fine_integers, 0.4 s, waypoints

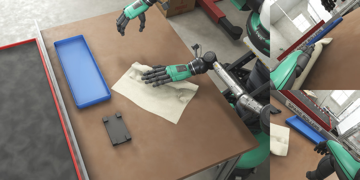R 597 -256 110, 12 -1 -99, 99 0 12, 70, tips 15 5 124, 21 89 125, 4 90 125, -13 90 122, -27 89 109. L 546 -38 -22, 46 -9 -88, -86 17 -47, 29, tips 55 -104 74, 27 -143 97, 4 -154 102, -18 -145 97, -40 -123 85. Base. Camera 943 646 948, -23 -57 -79, -93 37 0
59694,-25631,10991,21558,21561,1262,6973,1459,454,12445,2104,8902,12521,355,8952,12537,-1250,8992,12180,-2712,8878,10928,54604,-3825,-2158,-17626,21503,-5378,2936,5536,-10419,7379,2691,-14336,9698,446,-15374,10212,-1776,-14513,9703,-3992,-12252,8492,0,0,0

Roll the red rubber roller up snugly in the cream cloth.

59618,-25592,10986,21590,21665,1312,7008,1463,439,12443,2101,8966,12518,358,8972,12538,-1248,9012,12180,-2748,9181,10800,62361,-4686,-2163,-17646,21480,-5385,2875,5495,-10378,7458,2696,-14328,9707,446,-15372,10219,-1791,-14431,9765,-4005,-12189,8607,-6,11,-1
